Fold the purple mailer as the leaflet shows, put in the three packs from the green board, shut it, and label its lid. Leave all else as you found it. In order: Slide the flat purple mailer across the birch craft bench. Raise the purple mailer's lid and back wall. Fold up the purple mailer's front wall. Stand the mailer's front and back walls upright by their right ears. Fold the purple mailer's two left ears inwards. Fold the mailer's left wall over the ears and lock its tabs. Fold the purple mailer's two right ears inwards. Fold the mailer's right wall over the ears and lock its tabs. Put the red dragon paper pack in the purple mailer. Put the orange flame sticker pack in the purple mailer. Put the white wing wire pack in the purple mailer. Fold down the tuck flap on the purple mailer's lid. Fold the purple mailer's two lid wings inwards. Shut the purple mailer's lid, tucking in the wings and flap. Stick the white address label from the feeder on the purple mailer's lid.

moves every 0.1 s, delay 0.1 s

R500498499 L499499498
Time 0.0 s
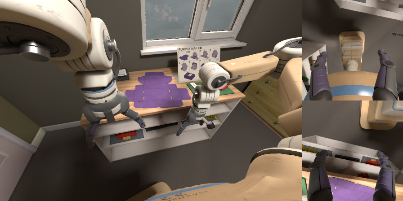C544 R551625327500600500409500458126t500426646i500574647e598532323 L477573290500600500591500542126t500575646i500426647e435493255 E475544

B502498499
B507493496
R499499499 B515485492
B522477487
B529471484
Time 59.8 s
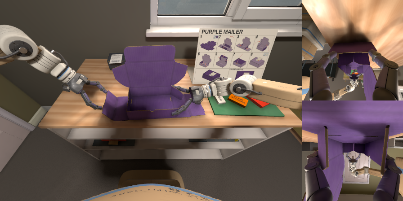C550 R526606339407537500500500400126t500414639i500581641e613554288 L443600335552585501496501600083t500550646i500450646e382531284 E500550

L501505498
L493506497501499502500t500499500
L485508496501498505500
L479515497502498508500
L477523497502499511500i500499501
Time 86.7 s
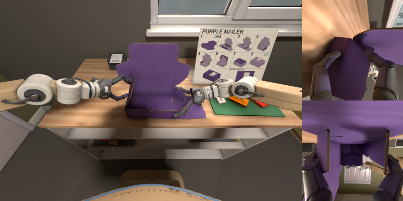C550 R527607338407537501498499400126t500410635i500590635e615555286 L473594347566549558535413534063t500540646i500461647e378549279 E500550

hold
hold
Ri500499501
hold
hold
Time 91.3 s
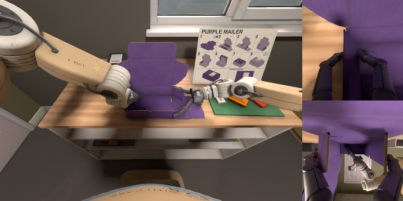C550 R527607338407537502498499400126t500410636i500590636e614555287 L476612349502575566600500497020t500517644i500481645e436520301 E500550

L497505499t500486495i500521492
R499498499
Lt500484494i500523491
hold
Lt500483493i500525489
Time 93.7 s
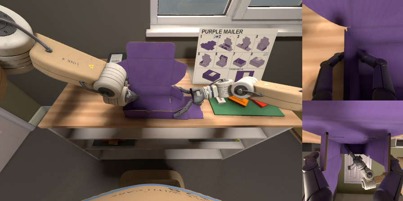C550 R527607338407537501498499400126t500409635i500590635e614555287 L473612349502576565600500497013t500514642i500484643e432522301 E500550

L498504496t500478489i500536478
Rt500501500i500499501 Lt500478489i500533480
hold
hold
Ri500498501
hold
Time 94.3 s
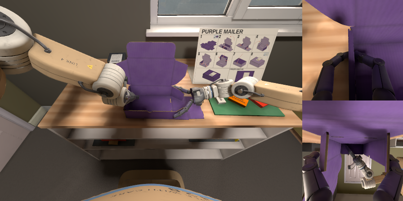C550 R527607338407537501498499400126t500410635i500591635e615555286 L472613349501576565600501497002t500509642i500490642e432522301 E500550

hold
Rt500493495i500507497 L499504497502500499500t500482491i500529484
Rt500492494i500509495 L499505496506500499500t500485492i500525487
Rt500493495i500509495 L499505495507500499500t500487494i500522490
Ri500506496 L500506495507499500500t500488495i500520491
Ri500501499 L500506495507499500500t500489495i500519492
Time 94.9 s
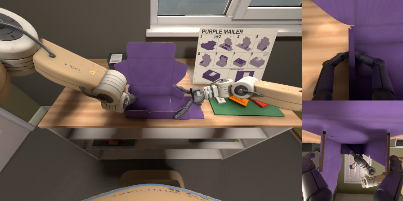C550 R527607338407537501498499400126t500403630i500600630e614555286 L472613349502570571600500497003t500510642i500490642e433523301 E500550

Rt500499499 L500506495506500499500i500517492e505516504
Ri500498501 L500505495504500499500t500490496i500518492e500514501
Li500517492
Lt500488495i500519491
hold
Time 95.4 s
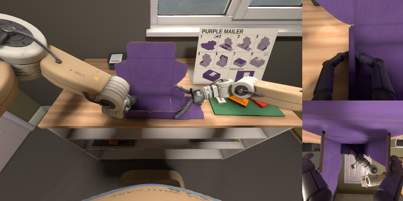C550 R527607338407537501498499400126t500401629i500599631e615555286 L473613348502566575600501497004t500510643i500490643e435526302 E500550

hold
R504498496500500493500t500512510i500487508 L499507496t500491497i500516494
R509498494501500486500 L499508496t500493497i500513495
R514499495501500484500t500512510i500488508 L499509496t500494498i500511496
R517502497500500484500t500512508i500488508 L499510497t500496498i500508497
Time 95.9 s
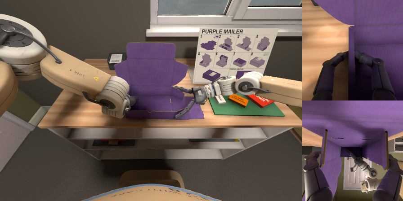C550 R530607337412548502498500400126t500411637i500588638e616551286 L473613348502566575600500497004t500510643i500489643e435526302 E500550

R518503499499500484500t500513508i500488508 L499511497t500499499i500503499
R519503499499500484500t500512505i500488506 L499511497t500499500i500501500
R518503499500500484500t500501500i500496501 L499511497t500499500
R517503499500500485500t500503501i500492503 L498511498t500503502i500498502
R510501499500499491500t500498500i500497501 L498511498t500500501i500504499
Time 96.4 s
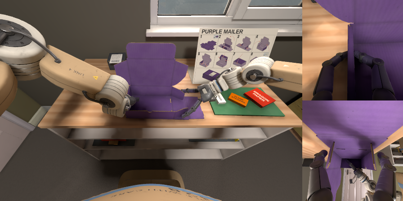C550 R540610337429571502497500400126t500425645i500574646e617541287 L473614348502568573600500497007t500511644i500487644e434526302 E500550

Rt500502501 L498511499506500500500t500497499i500507498e502520504
R499500499500500499500t500500501i500497501 Lt500504501i500498501e502521502
Rt500505502i500491502 Li500497502
Rt500502501i500498501 Lt500506502i500496502
Rt500505501i500495501 Lt500502501i500498501
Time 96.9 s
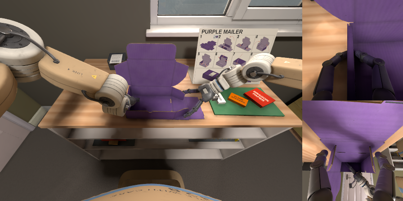C550 R542611336433575502498500400122t500428647i500567648e616538288 L473615348502570572600500496013t500515646i500485646e432528303 E500550

Rt500500499i500505498
Lt500501500
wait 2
R499498500 Lt500501501
Ri500501500
hold
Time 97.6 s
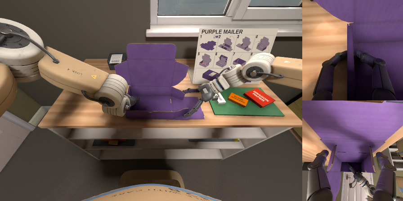C550 R542611337433574502498500400126t500428646i500571646e615538288 L473614348503569572600500496015t500516646i500484647e432528303 E500550

L497511500
hold
Lt500502500
Rt500505500i500494500 L497509500t500495500i500506500
R499500499500501500500 L498507500
Rt500505500i500495500 L498504499t500494500i500506500
R499500499t500503500i500496500 L498501499t500494499i500501499
R498499499i500495500 L499501499t500494500
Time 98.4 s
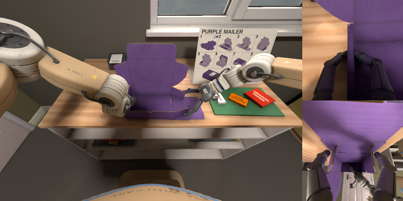C550 R542611337433574502497500400115t500434646i500565647e616538288 L473614347502569572600500496007t500511647i500487648e432528302 E500550

Rt500502500i500495500 L499501499t500496498i500508497
R497498498t500503500i500495500 Lt500493496i500516494
R496498498t500503500i500496500 Lt500490494i500521491
R496499499t500508500i500495500 Li500519492
R496499499t500503500i500495500
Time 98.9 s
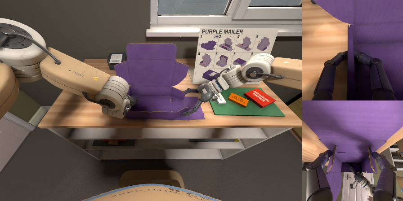C550 R541611336433574502497500400104t500438646i500559646e616538288 L473614347502567574600501497004t500509646i500489647e433528302 E500550

R496499499t500508500i500495500 Li500517492
R495499499t500499500i500496501
R491499499t500503501i500490501
R485498499t500506501i500484501
R480498500t500509501
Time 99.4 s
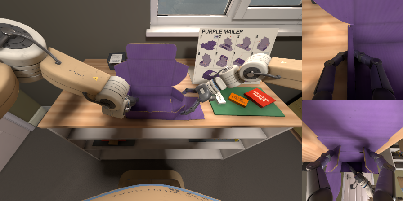C550 R539611336433574502497500400090t500444647i500550647e614539289 L473614347502567574600501497004t500509646i500489647e433528302 E500550

R477499500t500510499i500491499
R476499500t500502500i500500499
R477499499t500494500i500507500
R478498499t500491501i500509501
R480498499t500490500i500510501
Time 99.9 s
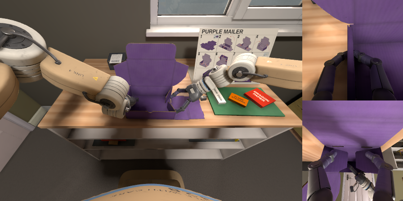C550 R528611337433575502497500400078t500449647i500543647e609540292 L473614347502567574600501497004t500509646i500489647e433528302 E500550

R482497500t500490499i500514500
R483498500t500490498i500514499
R486498499t500491498i500513498
Rt500493498i500510498
Rt500494498
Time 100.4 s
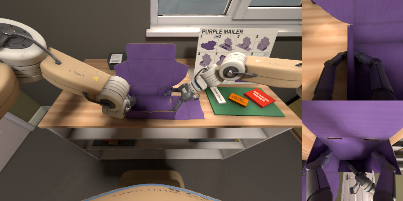C550 R520611337433575502497500400105t500437646i500559647e604541295 L473614347502567574600501497004t500509646i500489647e434528302 E500550

Rt500494498i500507498
Rt500493498
Rt500503501i500500499
Rt500509501i500491501
Rt500514501i500484501
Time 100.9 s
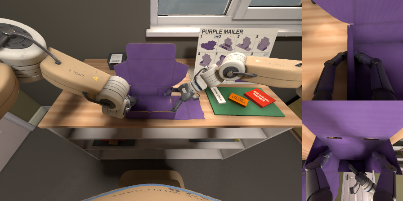C550 R520611337433574502497500400103t500439646i500559647e604541295 L473614347502567574600501497004t500509646i500489647e433528302 E500550

R500499499t500513500i500482501
R501499499t500510500i500486500
R502499499t500510500i500488499
R503499499t500508499i500491498
R508499499t500502499i500499499
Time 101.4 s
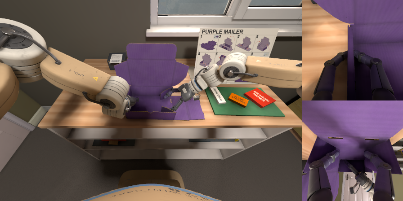C550 R521611337433574502497500400061t500458647i500536647e604541295 L473614347502567574600501497004t500509646i500489647e434528302 E500550

R516498499t500497500i500505500
R523496498t500494500i500509500e513495493
R527496498t500494500i500509500e514493493
R529496498i500507500
R532495498499500498500i500506500
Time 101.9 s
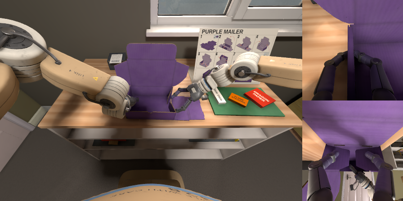C550 R532610337433574502497500400071t500455646i500542646e610539292 L473614347502567574600501496004t500509646i500489647e434528302 E500550

R536493497499500494500t500496500i500506500
R541490498500500488500t500496500i500505500
R544489498500500483500
R543491498499500480500
R538496498499500480500
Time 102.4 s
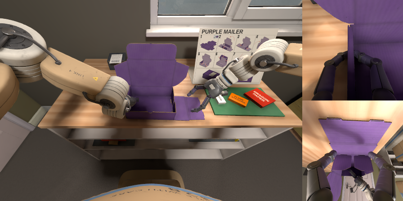C550 R553607336448585502496500400082t500450646i500549647e616531287 L473614347502567574600501496004t500509646i500489647e433528302 E500550

R532501498499499480500
R527505498499499480500
R523508498499500481500
R517507498499500485500
R508502499
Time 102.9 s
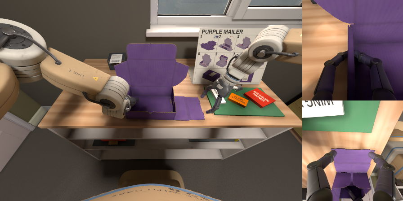C550 R570609335479598500497500400083t500450646i500549647e611523289 L473614347502567574600501496004t500510646i500489647e433528302 E500550

hold
hold
hold
R498508498
R497516497
R495514497
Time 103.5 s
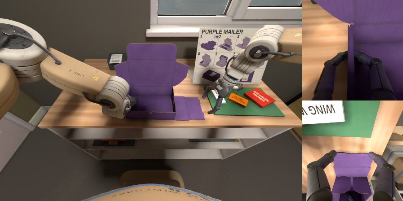C550 R571611335482598500497499400083t500450646i500549647e609523291 L473614347502567574600501496004t500510646i500489647e433528302 E500550

R492508498e495502504
R490503499
R489503499
hold
R493502499i500499501
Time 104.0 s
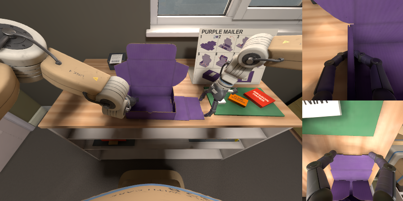C550 R568615335483599500497499400084t500449646i500550646e607524292 L473614347502567574600501497004t500509646i500489647e433528303 E500550

R494497499
R494492499
R492485499501500505500t500501500i500499501
R490480499501501509500
R488479500501501513500
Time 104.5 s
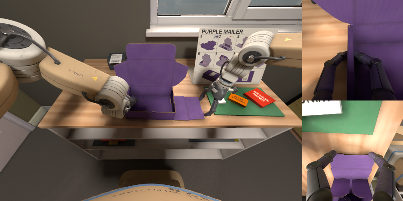C550 R568613335482598500498499400084t500450646i500550647e608523291 L473614347502568574600501496004t500509646i500488647e433528302 E500550

R486480500501501516500t500501501
R484481500500501519500
R482484500500500519500i500497501
R481488500501500520500
R483492499501500519500i500496500
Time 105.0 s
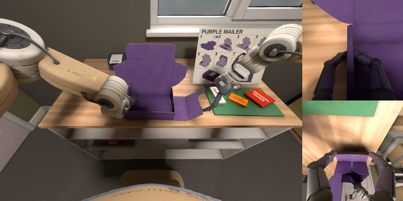C550 R562603335456590501497500400084t500450646i500551647e617525286 L472614347502568574600501496004t500508645i500488647e432528303 E500550

R487494499500500519500
R490494499500500518500t500499499i500500499
R494495499501500512500i500502500
Ri500502500
R498498499500500501500
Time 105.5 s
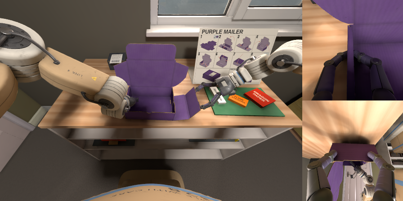C550 R556600335431572502497500400081t500451646i500548647e623533281 L473614347503567574600500496004t500508645i500488647e433528302 E500550

hold
hold
Rt500498501 L499499499500500500500
hold
hold
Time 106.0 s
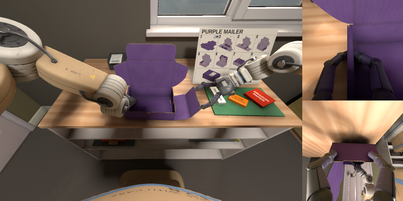C550 R555599335430572502496500400083t500450646i500549647e623533281 L472614347503569572600500495004t500509645i500488647e432527302 E500550

hold
hold
R499507498500500497500t500505500i500496500 L501500500505499499500
R498515497501500495500 L502501501508499498500t500488494i500523489
R495518496505500494500i500496500 Lt500487493i500524488
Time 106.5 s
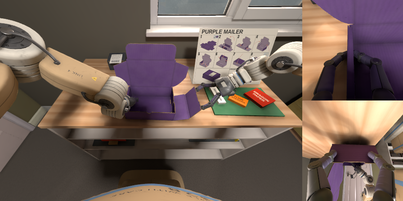C550 R556601335431573502496500400082t500450647i500549647e623533281 L473614347503567574600501496004t500509645i500488647e433528302 E500550

R492515497509500495500t500502500i500495500
R489510498514500496500
R488505498517499497500t500502500
R487500498518499499500t500500499i500497500
R488497500518499501500t500506500i500489499
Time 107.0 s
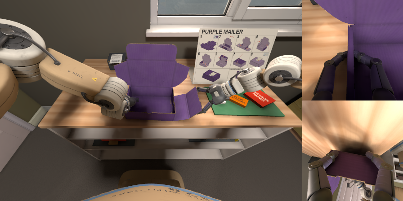C550 R551608335438576519497522402071t500455646i500542647e626536279 L473614347503566575600500496003t500508645i500488647e433528302 E500550

R489494501519500502500t500513499i500480497
R489492502518500503500t500502500i500503500
R488490502518498503500
R488489503518497503500t500494500i500512501
R487488504518496502500t500495500
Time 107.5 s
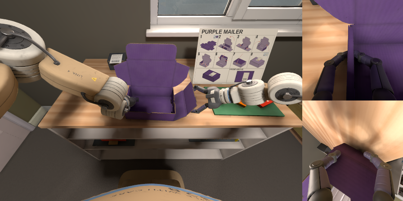C550 R546605337435563541497552415062t500460646i500539647e630541273 L473613347504566575600499495003t500509645i500489647e433528303 E500550

R488488504516496501500 L500503501505498500500
R491492502510498501500
hold
hold
Rt500499501
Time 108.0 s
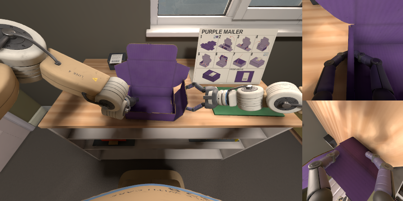C550 R542601339432554549499567426068t500457646i500542647e631544271 L473614347503566575600500496003t500509645i500489647e433528303 E500550

R498498500501499499500
R493495500506497496500
R487492500511496492500e495494509
R485490499514495490500t500500499
R485490500514495489500t500501500
R485492501512495488500t500501500
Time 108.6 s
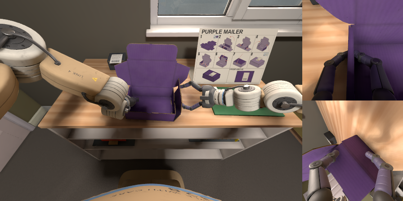C550 R538599339434553553509576436069t500456646i500542647e630542274 L473613347503566575600500496003t500509645i500489647e433528303 E500550

R486493501510495486500
R487494501508495485500
R487494502507495484500
R488495502506495483500
R489497502505496482500
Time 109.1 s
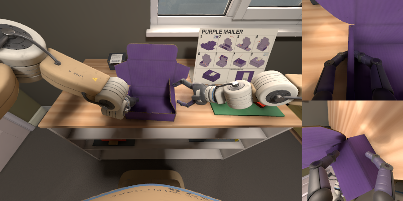C550 R531596340443559557535580452068t500457646i500542647e622538282 L473613347503566575600500496003t500509645i500489647e433528303 E500550

R489499501502497482500t500500499
R490500500500498482500
R491502499498499482500e456471522
R492503499496500481500
R493504498494503482500
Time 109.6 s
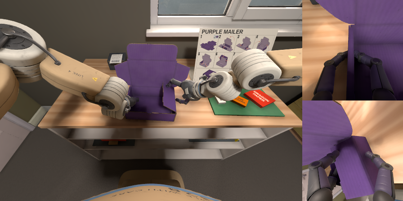C550 R527596341461572557561567458068t500457645i500542647e606525293 L473614347503567575600500496003t500509645i500489647e433528302 E500550

R494505497493505483500 L499502501
R494505497493506483500t500501501
R495505497493506484500t500501501
R497503497495505490500
hold
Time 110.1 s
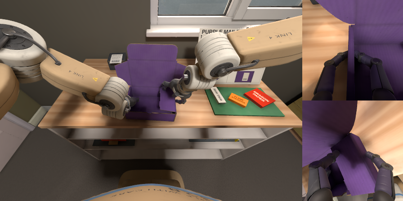C550 R525599340488586550574541447067t500458646i500542647e581516299 L474614347503567575600500496003t500509645i500489647e434528302 E500550

hold
hold
R500503499501499492500t500503500i500496500
R500507500503498485500t500512499i500482498
R499508500504498482500t500523496i500468493e454498498
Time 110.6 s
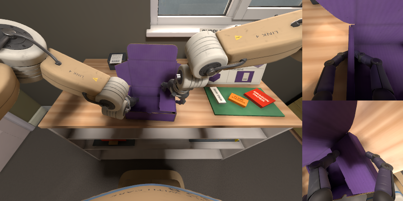C550 R525600340495587549576535445067t500457646i500541647e575515299 L473614347503567575600500496003t500509645i500489647e433528302 E500550

R499507500504497482500t500535489i500455482e454495494
R499506501505495483500t500529490i500460482e458499493
R498507501506493485500t500525491i500459479
R496507501507491486500t500510499i500470488
R496508501507489487500t500506500i500471487
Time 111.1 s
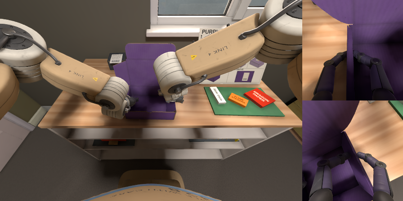C550 R527604341518580557587513453010t500489639i500516642e554514297 L473614347502567575600500497004t500508645i500487647e434528303 E500550

R498511501505488489500t500510497i500466482
R500515502503486492500t500514493i500467482
R501516503500487496500t500517492i500464481
R501516503497489500500
R502516502496489501500t500513495
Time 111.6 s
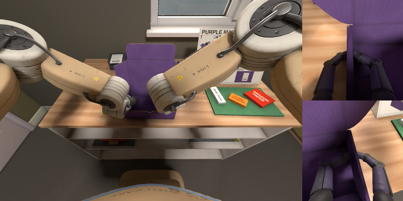C550 R527607343519571568597499474004t500493638i500514642e548517297 L473614348502567574600500497004t500507645i500487647e434528303 E500550

R502515502496489502500e524508509
R503515502496490502500e525510509
R503514502497492502500e525511508
R503513502498495502500e517511506
R503510501e509509504
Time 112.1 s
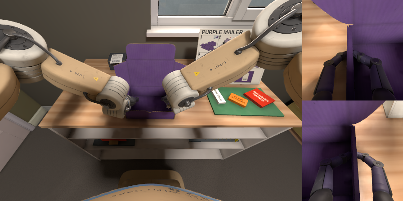C550 R528611344507575566600499492002t500492640i500511641e559519300 L473614348502567574600500497004t500507645i500487647e434528303 E500550

R503509500
R503509500t500516492i500470483
R504509500
hold
R504509500
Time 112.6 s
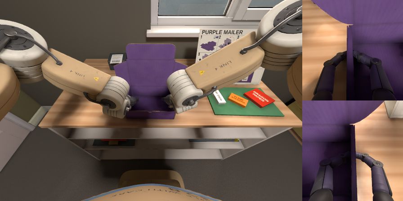C550 R529611344504575566600500494002t500491640i500509640e562519301 L473614348502567574600500497004t500507645i500487647e434529303 E500550

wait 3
Lt500489495i500526487
hold
hold
R503510502501500500500t500514494i500475488
R502511503504499500500t500512495i500478490
R501511505506498500500t500510496i500481492
R500509505507498500500t500509497i500482493e498519504
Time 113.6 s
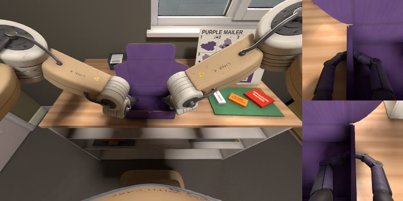C550 R529612344504573569600500495003t500490641i500509640e561520301 L473614348502567574600500497003t500507645i500487647e434529303 E500550

R499507505507498500500i500484494e499519504
R498507504507498500500t500508497e497518503
R498506504t500507498i500484494
Ri500484494
Rt500506498i500484494
